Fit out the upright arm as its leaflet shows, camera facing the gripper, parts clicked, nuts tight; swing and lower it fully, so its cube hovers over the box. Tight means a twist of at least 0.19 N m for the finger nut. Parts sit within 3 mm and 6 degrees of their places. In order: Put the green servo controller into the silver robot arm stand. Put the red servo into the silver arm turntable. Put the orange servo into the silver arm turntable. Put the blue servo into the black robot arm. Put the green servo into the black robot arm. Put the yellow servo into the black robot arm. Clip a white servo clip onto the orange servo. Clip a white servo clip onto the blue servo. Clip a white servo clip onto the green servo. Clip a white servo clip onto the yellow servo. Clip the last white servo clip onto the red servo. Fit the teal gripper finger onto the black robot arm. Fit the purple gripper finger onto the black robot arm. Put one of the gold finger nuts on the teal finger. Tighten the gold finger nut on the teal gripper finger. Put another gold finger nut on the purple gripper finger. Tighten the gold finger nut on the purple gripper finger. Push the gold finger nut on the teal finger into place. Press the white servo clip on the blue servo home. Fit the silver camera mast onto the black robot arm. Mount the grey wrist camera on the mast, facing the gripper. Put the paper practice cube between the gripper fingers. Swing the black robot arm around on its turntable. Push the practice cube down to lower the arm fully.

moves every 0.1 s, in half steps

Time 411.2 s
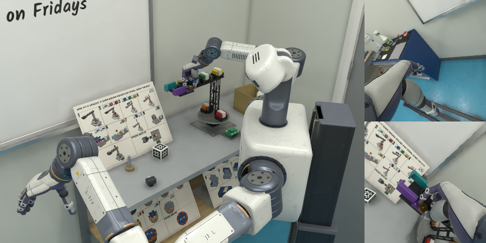C529 R506688668499600499423500564002t501535625i529557625m507545570r490540563l478540556e605645630 L408678452500600500598500480096t515512623i521394624m504394625r487393622l472396602e478669390

Rt511508499i495492497
Rt511508499
Rt511508498i495492496
Rt511509498i494492496
Rt512509497i494492496
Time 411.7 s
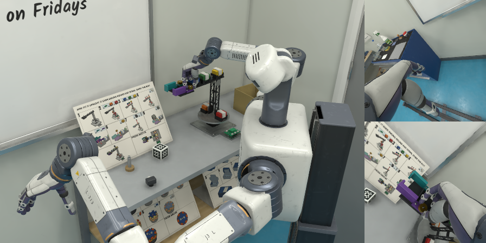C529 R506688668499600499423500564004t505533625i525559625m507545570r490540563l478540556e605645630 L408678452500600500598500480096t515512623i521394624m504394625r487393622l472396602e478669390

Rt512510497i494492496
Rt513510497
Ri496491497
Rt509511497
Rt507506498i498495498
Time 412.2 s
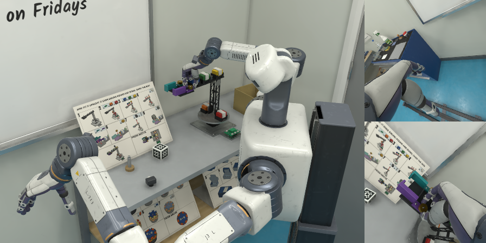C529 R506688668499600499423500564008t507531624i519562625m507545570r490540563l478540556e604645630 L408678452500600500598500480096t515512623i521394624m504394625r487393622l472396602e478669390

Rt506498500i500503500
Rt506494501i500506500
hold
Rt503497500i498503500
Rt503499500
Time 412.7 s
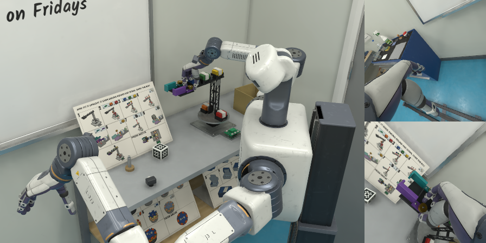C529 R506688668499600499423500564016t513525624i518568625m507545570r490540563l478540556e605645630 L408678452500600500598500480096t515512623i521394624m504394625r487393622l472396602e478669390

Ri497501500
Rt499500500i501500500
Rt499500500i499500500m500499503r500500502l500500502
Rt501500500i499500500m500499504l501499503
Rt501500500m500499504r500500502
R500484500t501500500r500500502l500500501
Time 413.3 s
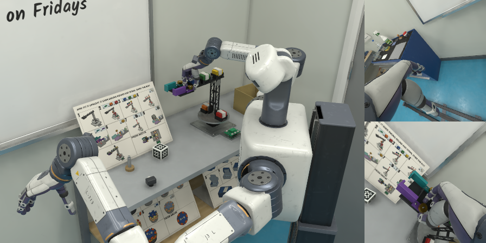C529 R506688668499600499423500564016t515525625i515568625m507544574r490540565l479539559e605645630 L408678452500600500598500480096t515512623i521394624m504394625r487393622l472396602e478669390

R500462500l500500501
R500460500
hold
hold
hold
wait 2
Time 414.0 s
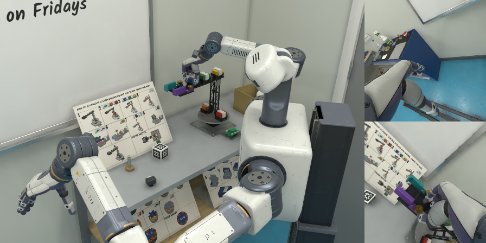C529 R506682668499600499423500564016t515525625i515568625m507544574r490540566l479539560e604645630 L408678452500600500598500480096t515512623i521394624m504394625r487393622l472396602e478669390

Rt500498500i500503501m499500502
Rt500489502i500512503m499501515
Rt500480502i504523502m498518538
Rt500470499i505528499m498547547
Rt501475498i506523497m498555535
Rt501483497i505515497m502541514
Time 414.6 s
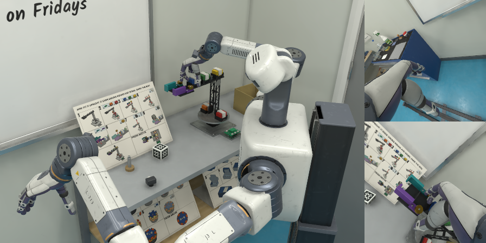C529 R506682668499600499423500564078t515497625i520598626m504582624r490540566l479539560e604645630 L408678452500600500598500480096t515512623i521394624m504394625r487393622l472396602e478669390

Rt500491498i504508498m502519501
Rm502511500
hold
hold
Rt500504501i500494501m500495500
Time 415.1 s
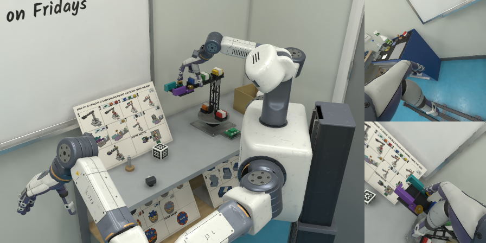C529 R506682668499600499423500564096t515488623i524606624m506606626r490540566l479539560e604645630 L408678452500600500598500480096t515512623i521394624m504394625r487393622l472396602e478669390

Rt500511501i500485501m500489499
Rt500514501i500485501m500489500
Rt500513500i500488500m500488500
Rt500511500i500488500m500488500
Rt500513500i500488500m500488500
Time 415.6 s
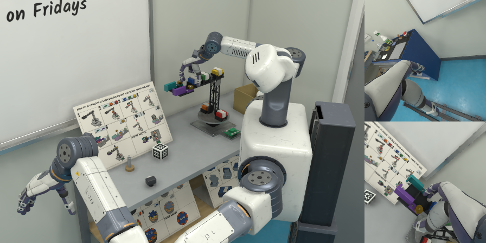C529 R506682668499600499423500564068t515505624i524587626m506589625r490540566l479539560e604645630 L408678452500600500598500480096t515512623i521394624m504394625r487393622l472396602e478669390

Rt500514500i500488500m500488500
Rt500512500i500488500m500488500
Rt500510500i500495500m500488500
Rt500503500i500495500m500495500
Rt500502500m500495500
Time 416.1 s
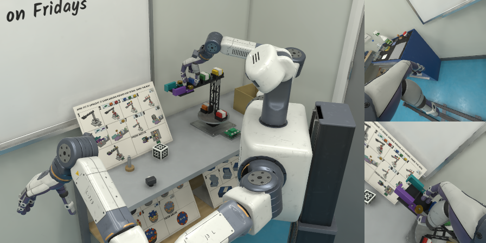C529 R506682668499600499423500564036t515521625i524572626m506572625r490540566l479539560e604645630 L408678452500600500598500480096t515512623i521394624m504394625r487393622l472396602e478669390

Rt500499500i500499500m500499500
Rt500504499i500497499m500497499r500500499l500500499
Rt500503500i500499500m500499500r499500500l500499500
Rt500504500i500498500m500498500r500500499l500500499
R502506499504492502500t501506499i499496499m500497499r500501498l500500498
R502512499508482504500t500500501i500501500m501500500r500501500l501500500
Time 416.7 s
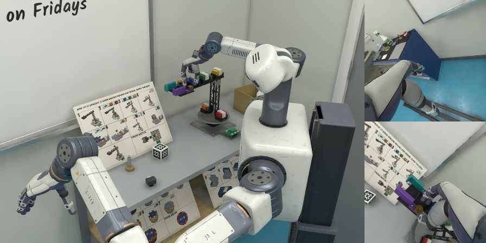C529 R506682668499600500422499563028t515525624i524568625m506569625r490540565l478539559e604645630 L408678452500600500598500480096t515512623i521394624m504394625r487393622l472396602e478669390

R503516498511474505500t500499500i500501500r500500501
R503518498509474506500m500502501l500500502
R503522498506482506500l500500501
R502522499503490505500t500499500
R500516500
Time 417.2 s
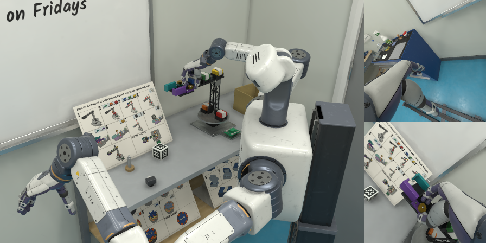C529 R506687668494600506413492548030t515524624i524569625m506570625r490540566l479539560e609646628 L408678452500600500598500480096t515512623i521394624m504394625r487393622l472396602e478669390

hold
hold
hold
Rt500505500i500496500m500495500
R500500500499500498500
Rt500505500i500496500m500495500
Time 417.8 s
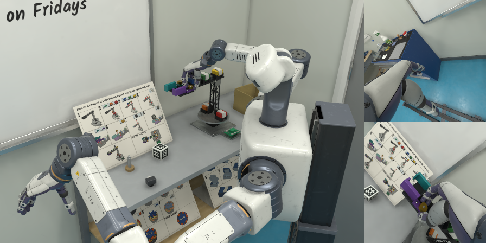C529 R506688668494600506413492548023t515528624i524566625m506565625r490540566l479539560e609646628 L408678452500600500598500480096t515512623i521394624m504394625r487393622l472396602e478669390

Rt500504500i500496500m500495500
Rt500504500i500496500m500495500
Rt500499500i500496500m500494500
Rt500506498i500498499m500496498
R500502500t502520493i499492497m500491495r500500497l500500498
Rt504533486i498486495m499486492l501500497
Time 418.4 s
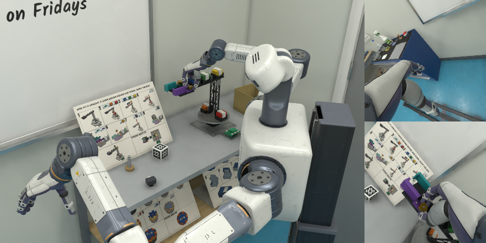C529 R506688668494600506413492548017t515530624i524562625m506562625r490540565l479539559e608646628 L408678452500600500598500480096t515512623i521394624m504394625r487393622l472396602e478669390

Rt504536484i497484494m499484492r500500497
Rm499483492r500500497l501501497
Ri497484494r500500497
R498500501500512500500t507533485r500500497l500500498
R498500501499526503500i498483494r500500497l500500498
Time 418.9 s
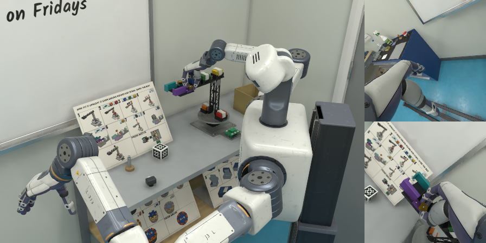C529 R506688668495600506415492552015t512532623i524562625m506561625r490540561l479539555e608646628 L408678452500600500598500480096t515512623i521394624m504394625r487393622l472396602e478669390

R499500498499532503500
R499500498499534503500t509533485r500501497l500501498
R498500501498534501500
R500500500498534501500t512533485m499482491l500501498
R499498498497534502500r499501498
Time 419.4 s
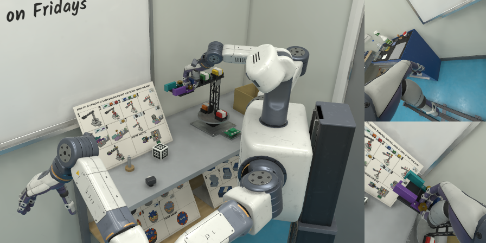C529 R507688668494600506433491574011t509534623i526561625m505559624r490541557l479541552e607643628 L409678452500600500598500480096t515512623i521394624m504394625r487393622l472396602e478669390

R496498498498532501500t513532485i495484493m500487493l500501499
R496498498498522501500
Rt516532485i495483492r500502499l500501499
hold
hold
Rt510517495i498491497m500493497r499500500
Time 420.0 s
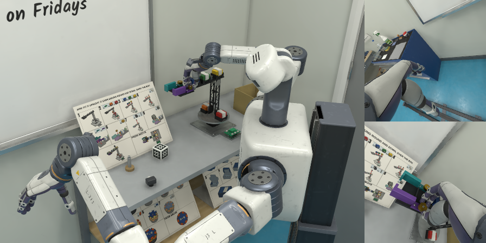C529 R506688668494600506443492582012t508534623i525562625m505559624r490543556l478542551e605643629 L408678453500600500598500480096t515512623i521394624m504394625r487393622l472396602e478669390

Rt499500500i500500501m500499500r500499500l500500501
Rt500498500i500502500m500502500
Rt500496500i500504500m500504500
Rt503492500i500508499m500508499r500499502l501499502
R499500498t507491501i499508500m501510500r500498506l500499503
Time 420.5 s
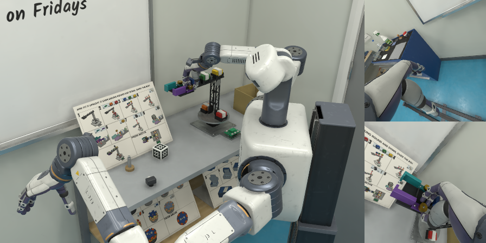C529 R506688668494600506443492582025t508527623i525568625m505565624r490542557l478541552e605643629 L408678452500600500598500480096t515512623i521394624m504394625r487393622l472396602e478669390

Rt507494501i499504500r500500505l501498505
Rt505498501m501503501r500499503l500499503
R500500500502486499500r500500502l500500503
R500500500503460498500r500500502l500500502
R500500500502442496500r500500502e521508491
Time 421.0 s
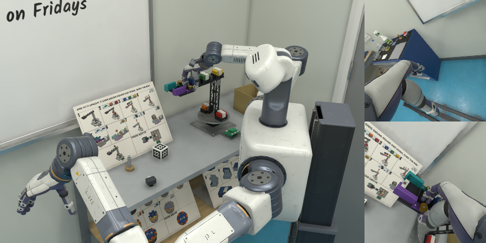C529 R506688668495600506430492571032t514523624i524570625m506570625r490541563l478540557e606643628 L408678452500600500598500480096t515512623i521394624m504394625r487393622l472396602e478669390

R501500502502434496500r500500502l501500501
R501500502503446498500r500500502l501500501
R501500502503470501500r500500502
Rr500500502
Rl500499501
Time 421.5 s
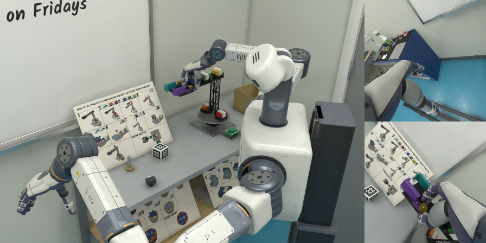C529 R506688668494600506412492547032t514523624i524570625m506570625r490541565l479540558e609645627 L408678452500600500598500480096t515512623i521394624m504394625r487393622l472396602e478669390

R500500500
Rt501505500i500496500m500495500
hold
R500502500499500498500
Rt500504500i500496500m500495500
Rm500495500
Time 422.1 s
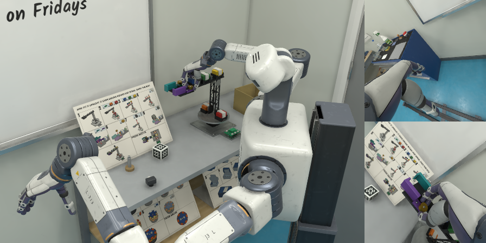C529 R506688668494600506412492547022t515528624i524566625m506565625r490540566l478539559e608645628 L408678452500600500598500480096t515512623i521394624m504394625r487393622l472396602e478669390

Rt500499500i500496500
Ri500496500m499500500
Rm500501500
Rt500506499i499498500m500497499
R502500499t502520494i498493497m500490496r500500498l501500498
Rt502522494i498492497m499489496r500500497
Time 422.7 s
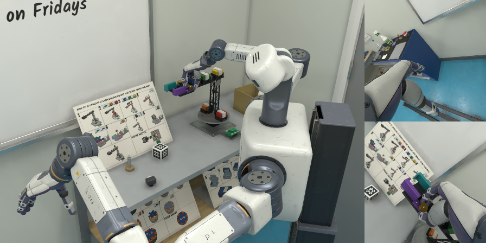C529 R506688668494600506412492547017t515530624i524562625m506562625r490540565l479539558e608645628 L408678452500600500598500480096t515512623i521394624m504394625r487393622l472396602e478669390

Rt502523492i498489496m499488495l501500497
R500500500500502500500t503523492i498488496m499487495r500500497
R500500500500514500500t503524491i498487496m500487494r500500497l501500497
R500500500499528503500
R500500500499536503500t504527489i498486495m500485493r500500497l500500498
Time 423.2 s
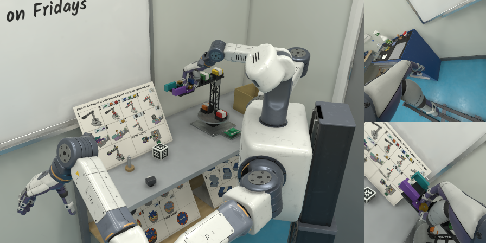C529 R506688668494600506419492558016t514531624i524561625m506562625r490540561l480539555e608644627 L408678452500600500598500480096t515512623i521394624m504394625r487393622l472396602e478669390

R500500500499538503500t505531487i497485494m499483492l500500498
R501500502498538501500r500501497l500500498
R501500502498534501500t504532486m499481490l500501498
R502498503498524501500i498486494m499480490
Rt506533485i498487495r499501498
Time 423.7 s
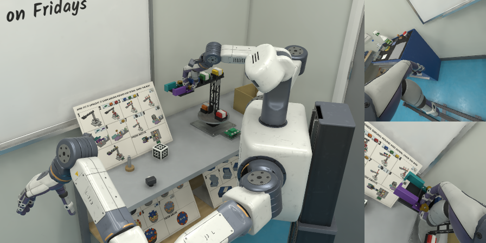C529 R505688667494600506436492577014t513531624i523558624m506563626r490541558l479540552e606643628 L408678452500600500598500480096t515512623i521394624m504394625r487393622l472396602e478669390

R505500504l500501499
hold
hold
R502500503500512500500t505531486i497485494r500502499l500501500
R502500503498524501500
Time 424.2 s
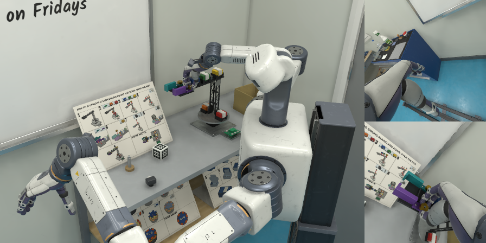C529 R506688667495600506440492580013t513533623i524560625m503561625r490543556l478541551e606643628 L408678452500600500598500480096t515512623i521394624m504394625r487393622l472396602e478669390

R501500502498530501500
R502500503498528501500
R502500503498518501500
R502500503500508500500
Rt509532486
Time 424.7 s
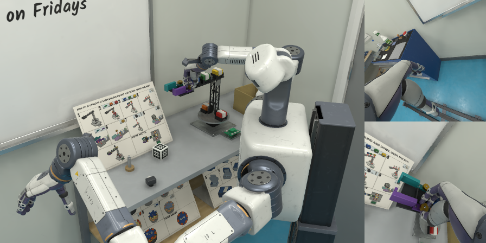C529 R506688667495600506453492588012t511533623i524559624m503561625r490543556l478542551e603643630 L408678452500600500598500480096t515512623i521394624m504394625r487393622l472396602e478669390

R504500502500502500500
hold
hold
R502500503498512501500
R502500503498522501500
R502500503498528501500t510532486
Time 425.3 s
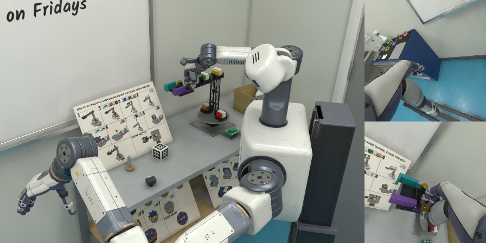C529 R506688667494600506462492592012t510533623i524558624m503561625r490543556l478542551e602643631 L408678452500600500598500480096t515512623i521394624m504394625r487393622l472396602e478669390

R504500502498528501500
R504500502498520501500t512532486m502481490
hold
Rt514532485
hold
Rt515532485
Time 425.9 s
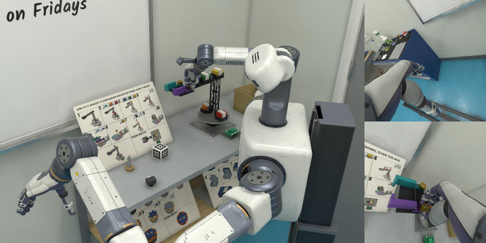C529 R505688667494600507471492595012t509533623i524558624m503562625r490543556l478542551e599644632 L408678452500600500598500480096t515512623i521394624m504394625r487393622l472396602e478669390

R503500501500500500500
hold
Rt516532485i496486494m503480489
hold
R501500502498498501500t510520493i497491496m501487494
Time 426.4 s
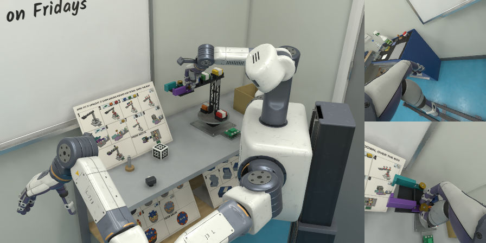C529 R506688668495600507471492595015t512531623i523561625m510562625r490543556l478542551e600644632 L408678453500600500598500480096t515512623i521394624m504394625r487393622l472396602e478669390

R503500501499486498500t500504499i499497499m494496499
R501500497501474497500t496500499i501498499m493501500
R502500499501468497500t497498499i501500499m497505500
R502500499502466499500t498493499i501504499m498510500r500499501l500499501
R503500501502466499500t502492501i500507500m501510501r500499502l500500503
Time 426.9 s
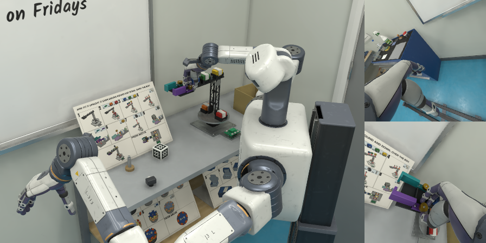C529 R506688668495600506449492586024t509527623i525565625m502568625r490543556l478541551e603642630 L408678452500600500598500480096t515512623i521394624m504394625r487393622l472396602e478669390

R500500500502468499500t504494501i499508500m503505500r500498506l500499504
R500500500502472499500t504498501i499504500m503500500r500499504l501497504
R498500501502476499500t503501501m502498500r500498506l501498505
R500500500502480499500i500499500m501499500r500499505l500500503
R500490500500486500500l500501503
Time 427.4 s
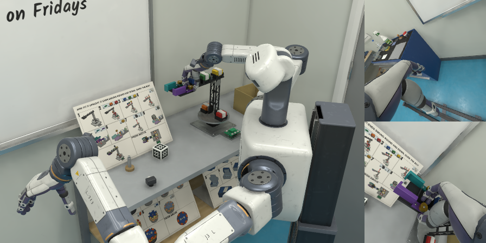C529 R506688668495600507432492573031t514524624i524570625m506570625r490540564l478540558e607642628 L408678452500600500598500480096t515512623i521394624m504394625r487393622l472396602e478669390

R500468500500492500500t501500500i500500501l501500502
R500450500r500500501l501500501
R500450500l501499501
R500460500
R500478500
